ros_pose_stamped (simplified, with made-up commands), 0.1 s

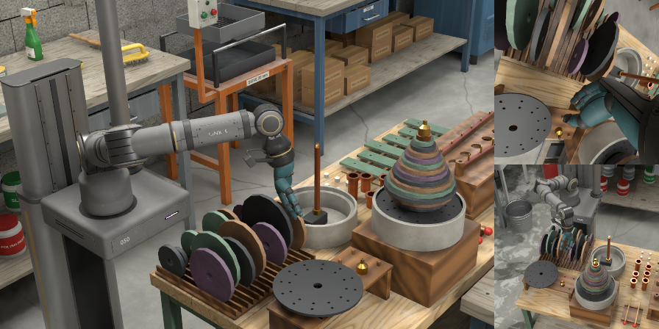R 576 147 204, 74 -20 -64, -51 44 -74, 22, tips 13 22 105, 18 56 105, 3 57 105. Base. Camera 1501 -949 1089, -62 63 -47, 73 68 -4
pose: {position: {x: 0.5758, y: 0.1472, z: 0.2038}, orientation: {x: -0.437, y: 0.792, z: -0.297, w: 0.306}}
gripper: {position: 0.0222}
thumb: {thumb_x: 0.0128, thumb_y: 0.0216, thumb_z: 0.1047}
index: {index_x: 0.0178, index_y: 0.0563, index_z: 0.1051}
middle: {middle_x: 0.0033, middle_y: 0.0565, middle_z: 0.1052}
base: {forward: 0.0000, left: 0.0000, turn_left: 0.000}

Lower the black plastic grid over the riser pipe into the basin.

pose: {position: {x: 0.6015, y: 0.0986, z: 0.1877}, orientation: {x: -0.506, y: 0.717, z: -0.369, w: 0.306}}
gripper: {position: 0.0221}
thumb: {thumb_x: 0.0129, thumb_y: 0.0216, thumb_z: 0.1047}
index: {index_x: 0.0178, index_y: 0.0558, index_z: 0.1053}
middle: {middle_x: 0.0033, middle_y: 0.0560, middle_z: 0.1047}
base: {forward: 0.0001, left: -0.0001, turn_left: 0.000}
